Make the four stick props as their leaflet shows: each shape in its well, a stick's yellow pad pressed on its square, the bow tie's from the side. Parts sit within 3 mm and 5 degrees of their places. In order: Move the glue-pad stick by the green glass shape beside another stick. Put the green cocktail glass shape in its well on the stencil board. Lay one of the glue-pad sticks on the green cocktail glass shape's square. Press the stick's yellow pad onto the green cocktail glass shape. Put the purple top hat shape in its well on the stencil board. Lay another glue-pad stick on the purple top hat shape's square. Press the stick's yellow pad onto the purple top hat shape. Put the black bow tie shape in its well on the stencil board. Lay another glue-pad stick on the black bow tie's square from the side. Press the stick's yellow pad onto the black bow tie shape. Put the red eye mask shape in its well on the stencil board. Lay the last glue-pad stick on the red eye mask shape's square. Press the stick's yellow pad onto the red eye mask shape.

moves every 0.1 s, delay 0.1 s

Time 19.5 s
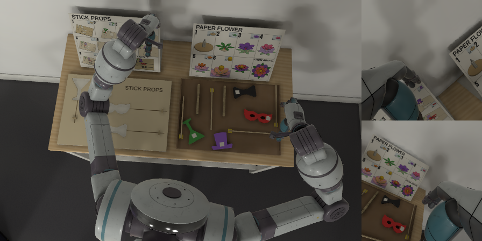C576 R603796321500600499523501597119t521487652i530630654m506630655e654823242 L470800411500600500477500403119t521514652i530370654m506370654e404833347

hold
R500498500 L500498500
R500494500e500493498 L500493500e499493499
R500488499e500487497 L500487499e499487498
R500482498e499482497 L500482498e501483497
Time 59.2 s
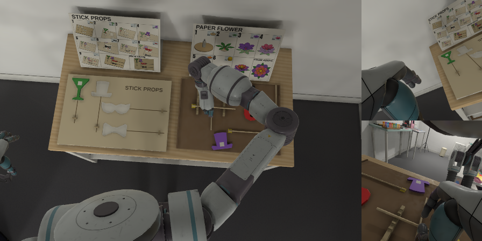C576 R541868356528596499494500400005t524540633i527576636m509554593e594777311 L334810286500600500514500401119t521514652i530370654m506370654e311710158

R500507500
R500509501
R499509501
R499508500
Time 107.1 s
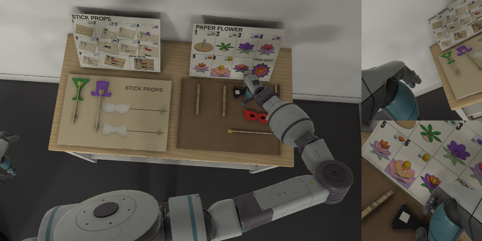C576 R586872379500600500490500600018t524532634i525585635m509554593e627761261 L334810286500600500514500401119t521514652i530370654m506370654e311710158

R499508500500500499500
R500508500
R500507500e499498504
R500506500e498498506
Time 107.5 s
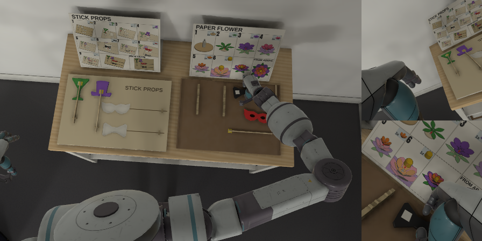C576 R586875379501600500490501600018t524532634i525585635m509554593e627761263 L334810286500600500514500401119t521514652i530370654m506370654e311710158

hold
hold
hold
R500500500t500504500i500497500
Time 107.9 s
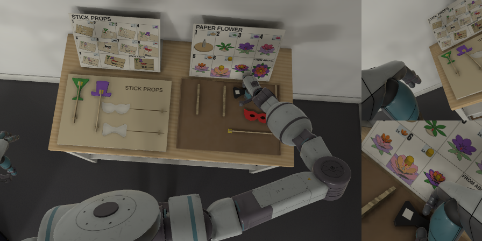C576 R586876379501600500490500600018t524532634i525585635m509554593e626761263 L334810286500600500514500401119t521514652i530370654m506370654e311710158

Rt500505500i500495500
hold
Ri501495500
Ri501495500
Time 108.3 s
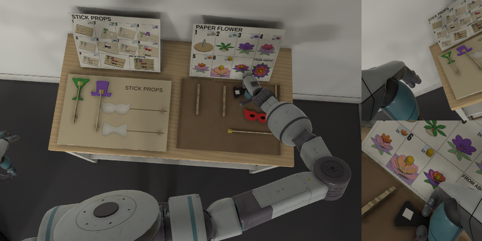C576 R586876379501600500490500600010t524537634i526579635m509554593e626761263 L334810286500600500514500401119t521514652i530370654m506370654e311710158

Rt500501499i501495500
Rt500500499i500498500
Rt500502499i500498499m500500499
Rt501505497i501495497m500499496
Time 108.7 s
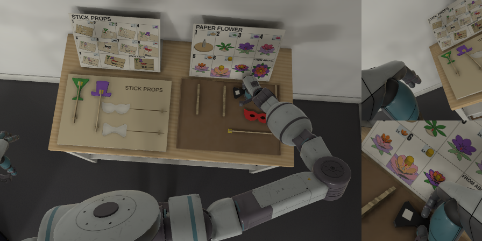C576 R586876379501600500490500600009t524536633i526577636m509554593e626761263 L334810286500600500514500401119t521514652i530370654m506370654e311710158

Rt501508497i501492496
Rm500500496
Rt501510496i501491496m500500496
Rm500500496
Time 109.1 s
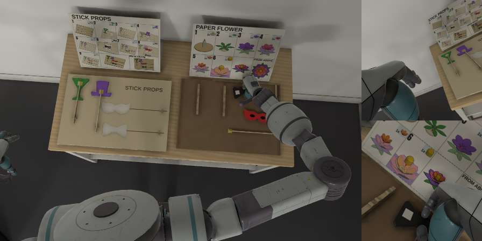C576 R586876379501600500490500600009t524536633i526577635m509554587e626761263 L334810286500600500514500401119t521514652i530370654m506370654e311710158

Rm500500496
R500498500m500500496
R500494500
R500491500m500500496
